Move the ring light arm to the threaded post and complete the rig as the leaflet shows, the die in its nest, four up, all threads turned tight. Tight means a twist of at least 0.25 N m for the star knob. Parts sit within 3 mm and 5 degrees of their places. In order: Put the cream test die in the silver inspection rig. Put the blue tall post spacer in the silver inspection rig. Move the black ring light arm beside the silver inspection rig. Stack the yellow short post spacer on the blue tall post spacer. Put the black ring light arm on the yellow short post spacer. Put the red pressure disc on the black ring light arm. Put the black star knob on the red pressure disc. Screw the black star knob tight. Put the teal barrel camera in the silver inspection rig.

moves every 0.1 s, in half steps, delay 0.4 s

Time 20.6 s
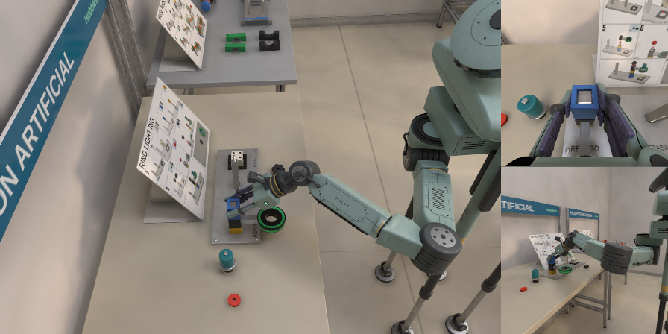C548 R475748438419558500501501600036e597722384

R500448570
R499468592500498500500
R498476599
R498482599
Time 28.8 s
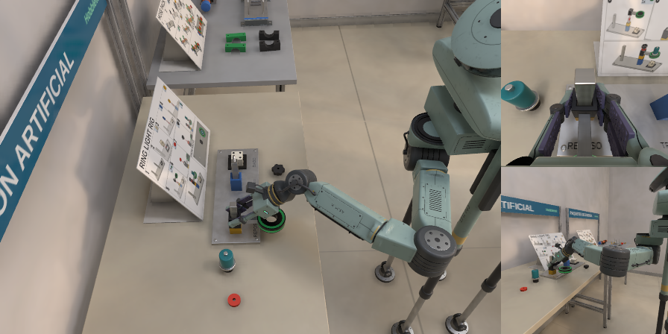C548 R476761438422562500500500600036e596726383

R500422500501500497500
R500408500
R500400500
R503408493500498500500
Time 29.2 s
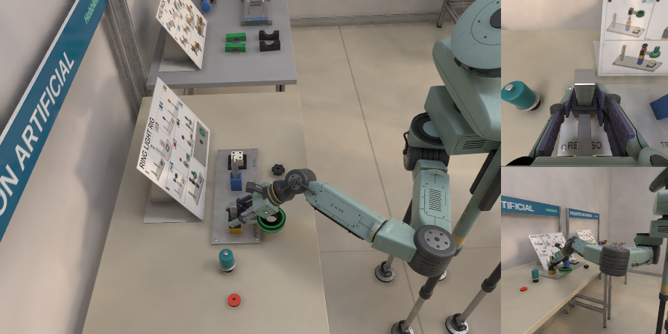C548 R476756438423564500500500600036e596722384

R518446471498486501500e524462505
R538490442499472503500e545478497
R549522426498466504500
R548536427499464503500
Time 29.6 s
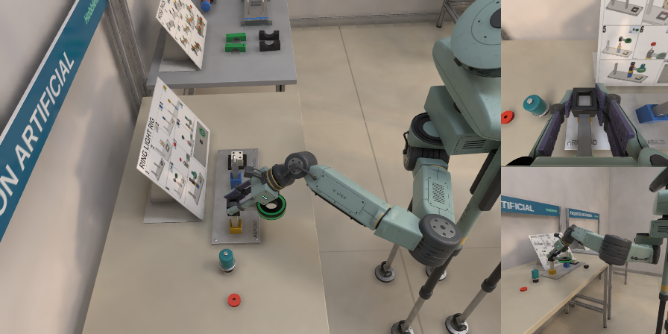C548 R476740438423564500500500600036e596712386

R543548432499464503500
R542552438498462504500
R535560446498462504500
R530568457498464501500
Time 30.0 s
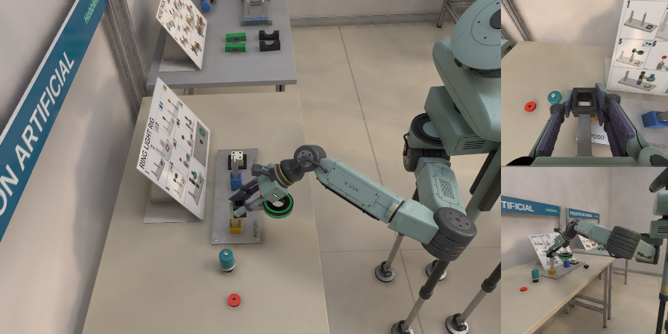C548 R483738426423562485482501598036e605711384

R521576469498466501500
R515574479499468503500
R508566490499472503500e459524501
R504548495500480500500e465512504
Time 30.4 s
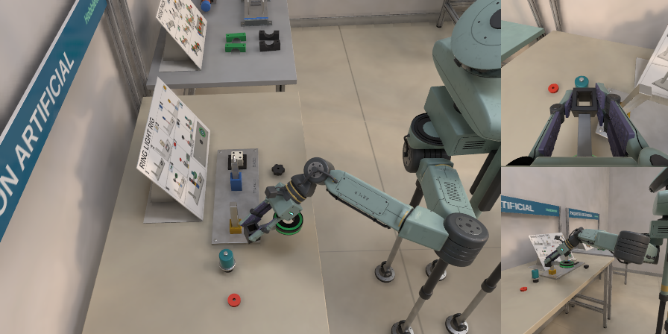C548 R491750413428559464456501590036e609715383

R502526499
hold
R500500500500500500500
hold
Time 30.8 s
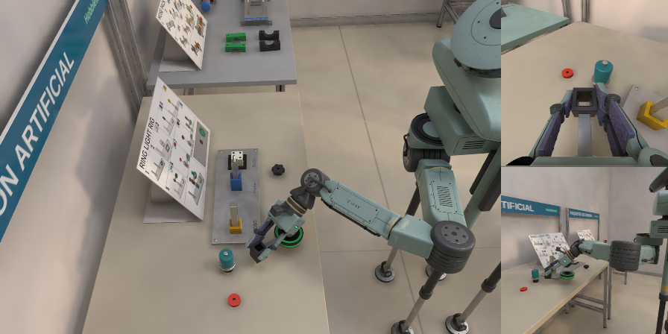C548 R493764409435557450439500579036e602720383

hold
hold
R500512500502498499500
R500522500
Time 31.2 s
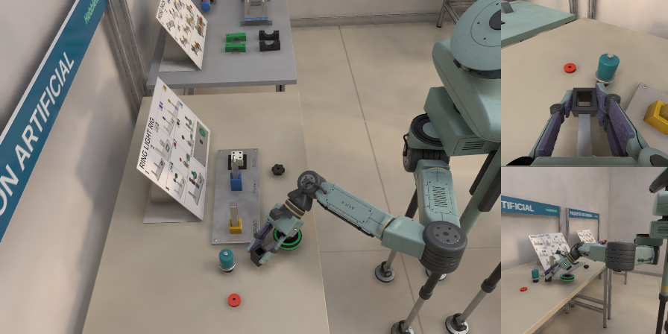C548 R494766409437558448437500577036e601721383

R500526500
R500520500499500498522
hold
R501504502
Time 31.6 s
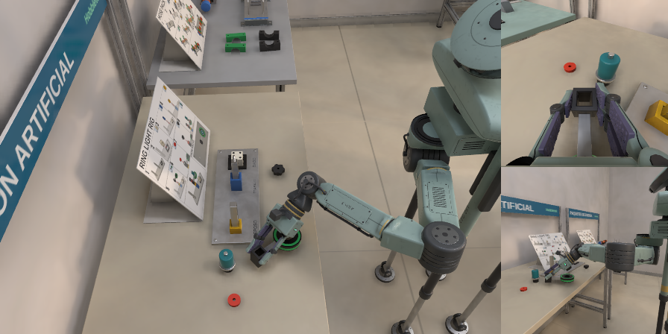C548 R493768409437558448436500577036e600722383

hold
hold
hold
hold
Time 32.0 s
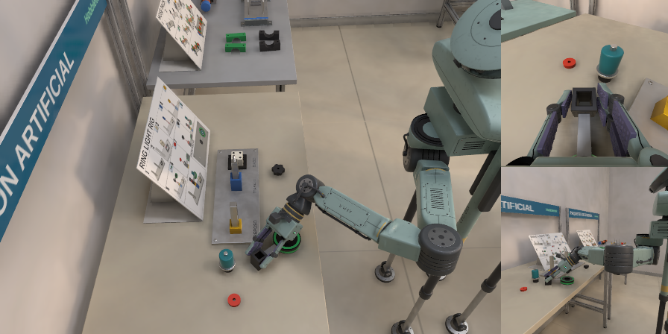C548 R493771409438558447436501577051e600723383

hold
R507474508500510500500
R515446517500520500500
R520424530501530502500
R519422540500536500500e569458498
R514432547500540500500
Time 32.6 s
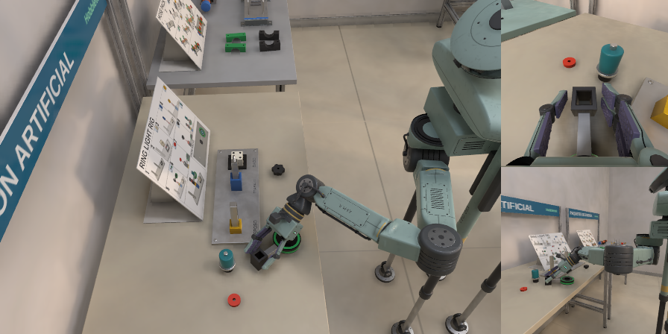C548 R494771409438558448436501577058e601722383

R505452555500540500500
R490488569500540500500
R474518578500540500500
R459538576502538499500e465526495
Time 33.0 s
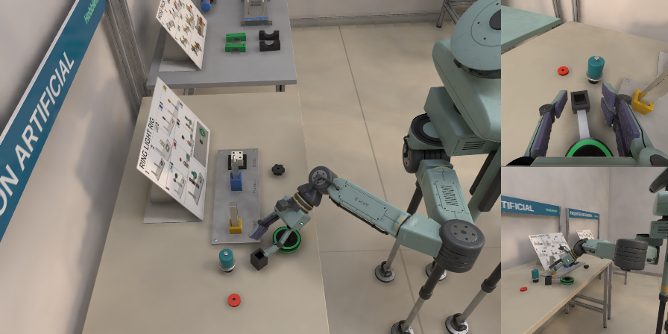C548 R498756416428558462454501589058e614715382

R448542561502534499500e457526498
R450534537501528502500e465524500
R458526520501520502500
R475512505500512500500
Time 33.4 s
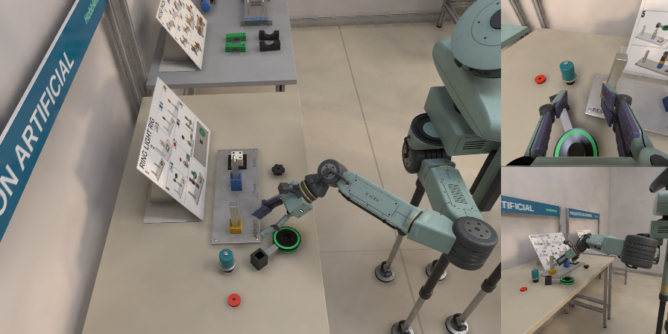C548 R495755430420558484481501598058e612718382

R489506502
hold
hold
R499500498
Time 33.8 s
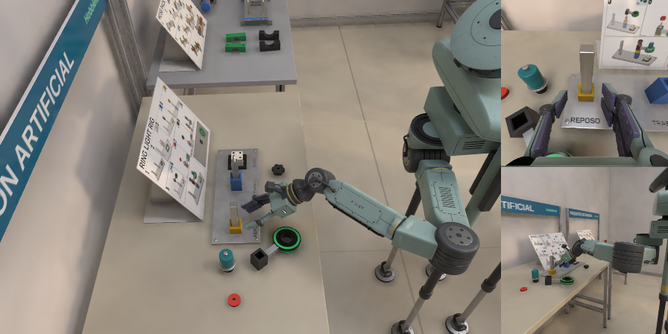C548 R486761438419558499499501600058e606721382

hold
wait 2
R488514500
R474526499501500502500
R467534499501502502500
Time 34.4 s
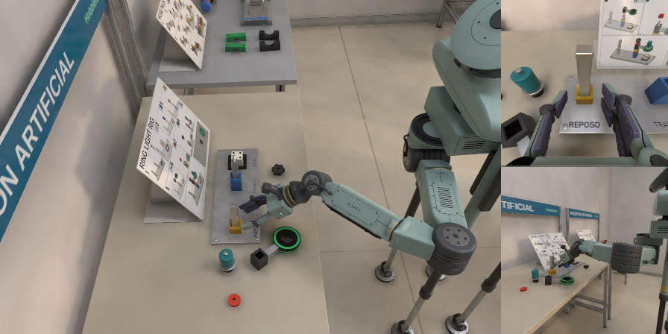C548 R485762438419558499500501600058e606721382

R468532498
R475526501
R481520500
R489510502
R497504499
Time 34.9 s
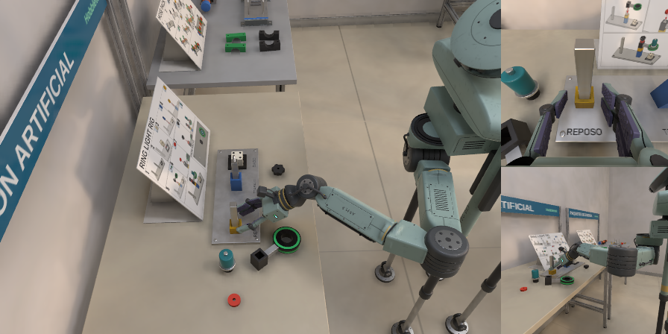C548 R480767437419558500501500600058e601726382

hold
R500500500500500500460
R500500500500500500460
R500500500500500500460
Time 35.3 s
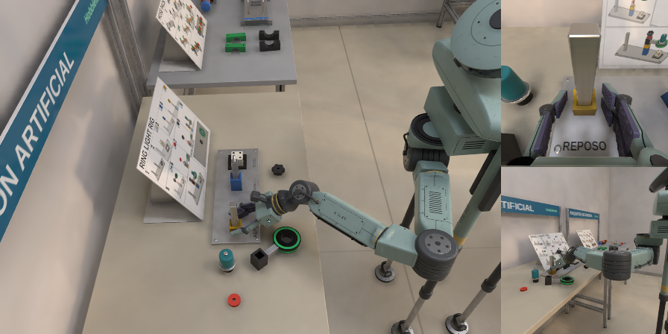C548 R476770438418558500501500600058e598729383

R500500500500500500460
R500500500500500500460
R500500500500500500464
hold
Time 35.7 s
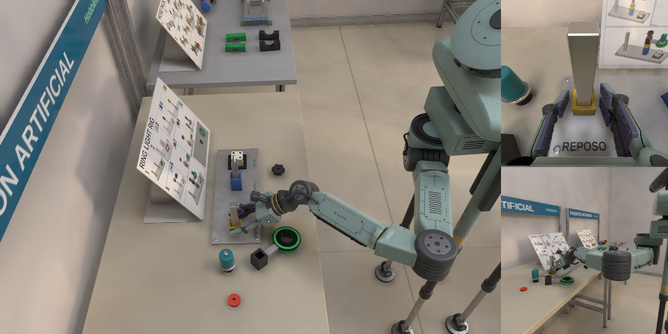C548 R476770438418558500501500600044e598729383

hold
R500496500
R500476500e501476502
R500452500e502460503
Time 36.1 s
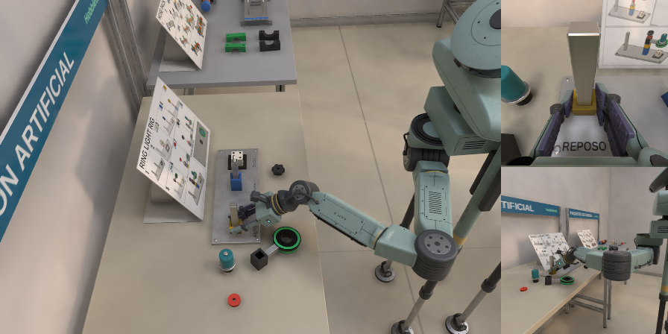C548 R476770438418558500501500600036e598729383

R500428500e504442507
R500418500
R500410500
R500408500
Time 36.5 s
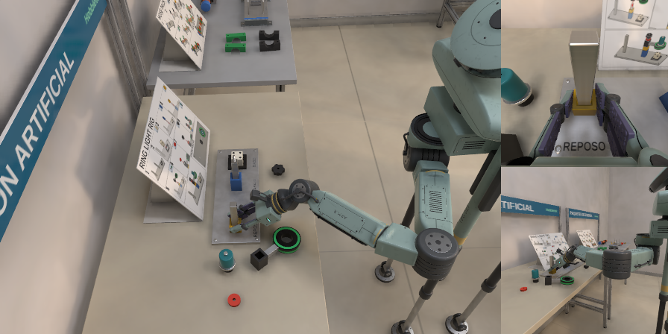C548 R476765438418558500501500600035e598725383

R500410500
R499416505e504448514
R498430536e486448520
R498450571e457476518
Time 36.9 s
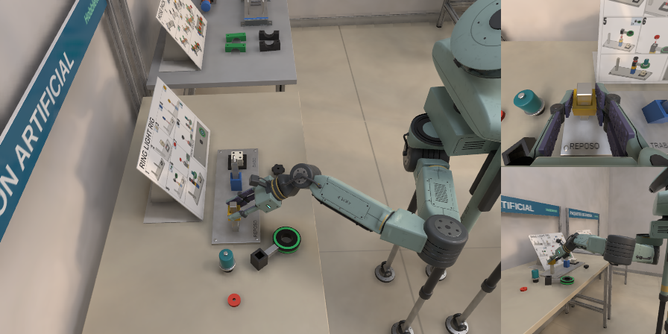C548 R477748438419558500501500600035e600713385

R498468594e436500517
R497478597e431492525
R499482600e424496529
R498484599e421504531
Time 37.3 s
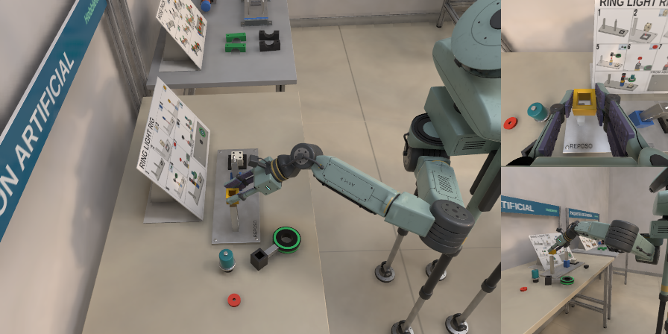C548 R477733445418558501501500600035e597704388

R498490594e427498537
R497494585
R499502566
R500508547e459508522
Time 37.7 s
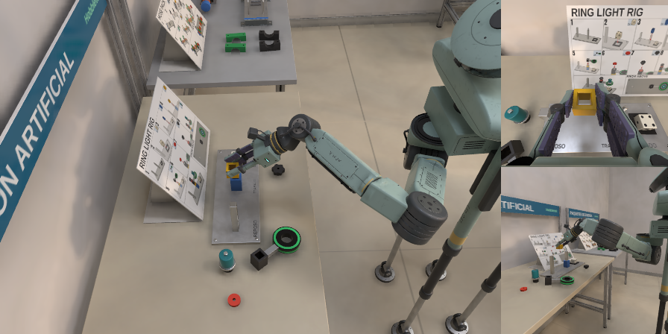C548 R477729465418558500501500600035e582704394

R500508523e472524507
Re482526501
hold
hold
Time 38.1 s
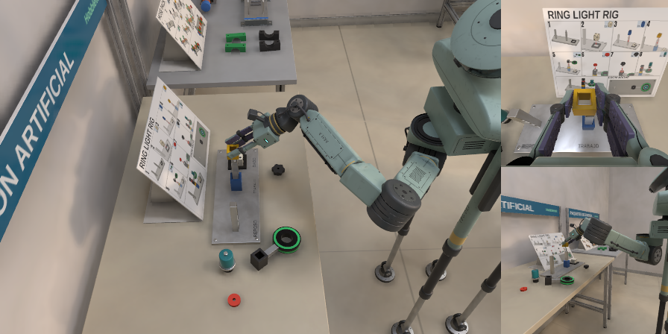C548 R476729479418558500500501600035e571703401

R500500500
hold
hold
R500516500
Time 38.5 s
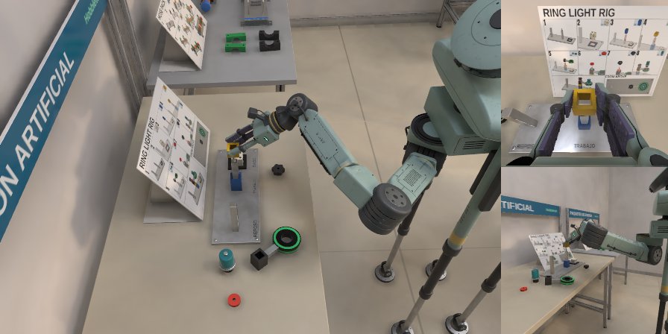C548 R476730480418558500501500600035e569706401

R500530500
R500534500
R500528500
R502522499
R500520500
R500516500500498500500
R500518500
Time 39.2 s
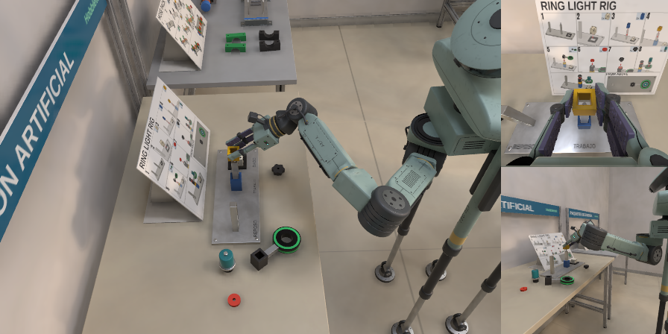C548 R476735480418558500501500600035e568709400

R500526500
R499536498
R500550500
R500558500
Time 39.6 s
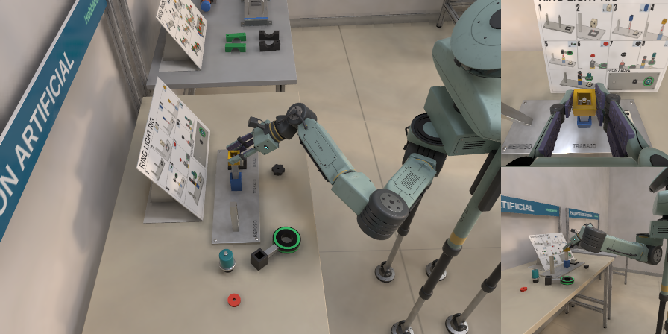C548 R476739480418558500500500600035e568710400

R500552500
R500542500
R500532500
R500522500500500500523
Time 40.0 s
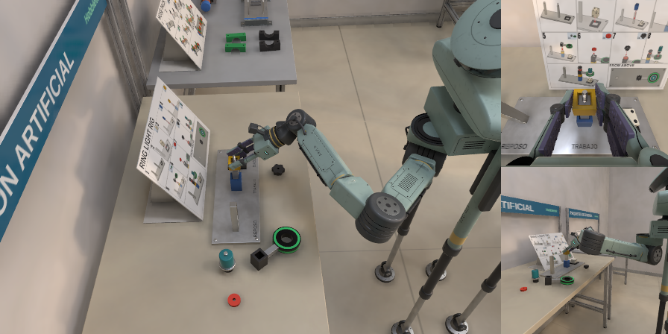C548 R476747480418558500500500600035e567716399

R500512500
hold
hold
hold
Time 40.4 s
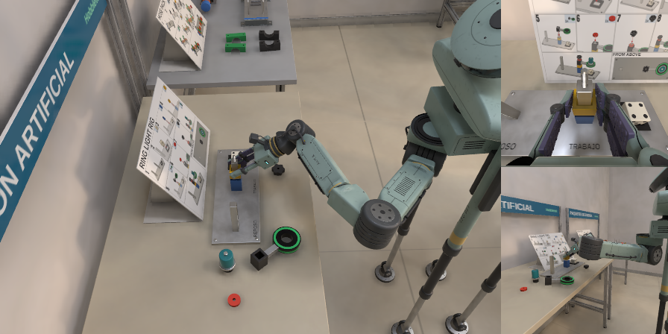C548 R476756480418558500500500600036e566720399

hold
hold
hold
R526492496502494492500
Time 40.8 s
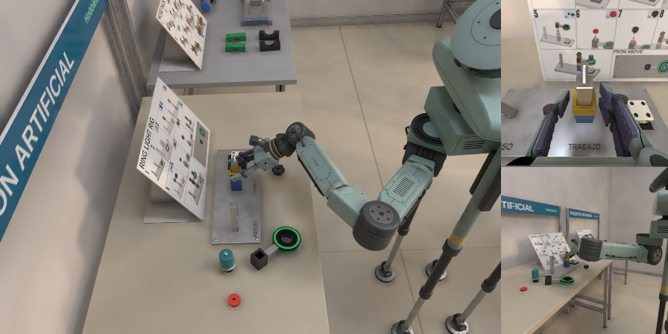C548 R476757480418558500500500600058e566720399

R550484491504488484500
R565480475507484477500e526468489
R565484461510480473500
R557488443512476470500
R543492432512476470500
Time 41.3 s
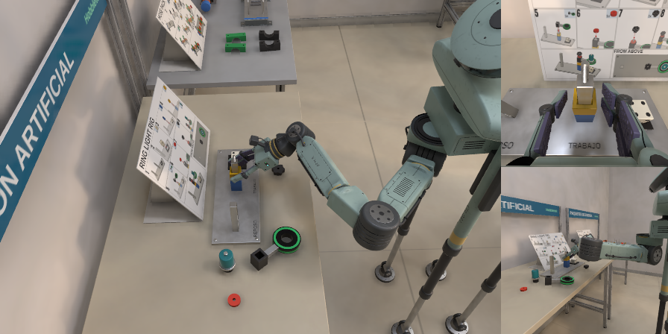C548 R479756480420560498497499600059e567718399

R531498416511476468500
R523504410509478469500
R513508401509478469500
R506510396510478471500
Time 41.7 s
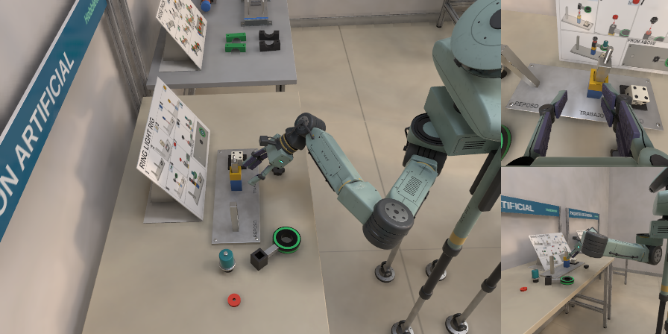C548 R492753471434574493483494598059e575714394

R501512392510476471500
R499516389510476471500
R497516390510478471500
R497518393510478471500
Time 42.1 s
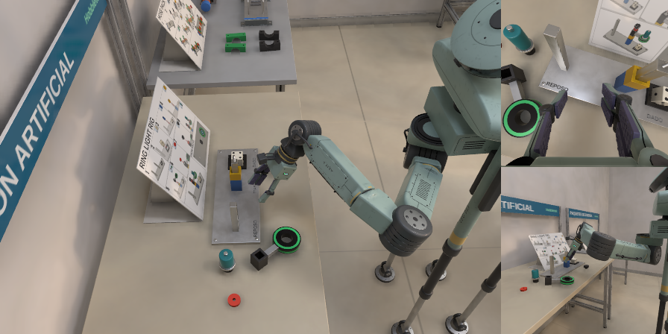C548 R495753452453587490466493594058e583715390

R497518397509478472500
R497520402508478474500
R498520427507484480500
R498518454505488485500
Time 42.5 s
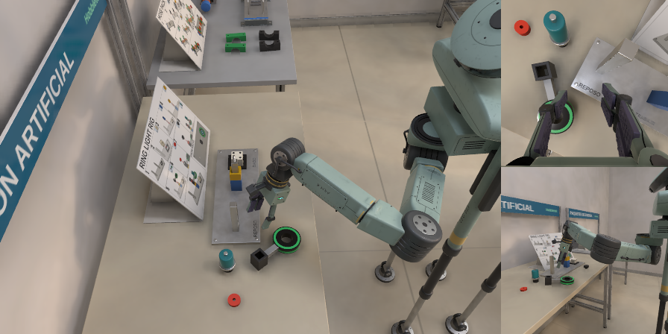C548 R495756429474596491451494587059e586717388

R499512479
hold
R501502497
hold
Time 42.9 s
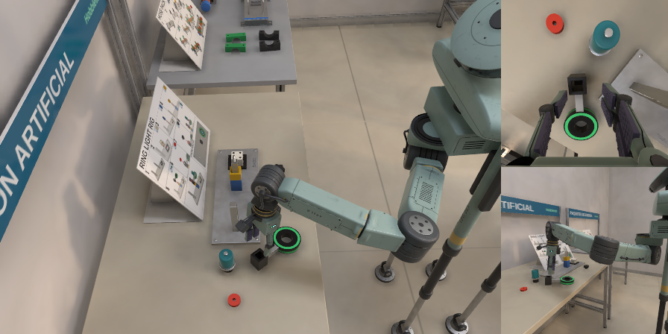C548 R494761411492600495439499579059e584718389

hold
hold
R497516499499498498500
R495534496
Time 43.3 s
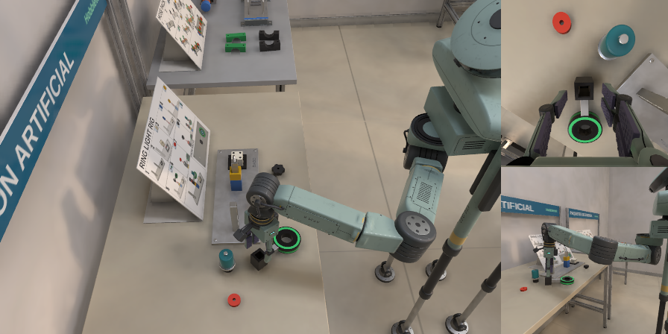C548 R494762409494600495437500578058e583718389

R495544496500498500500
R498540497
R500532500
R500526500
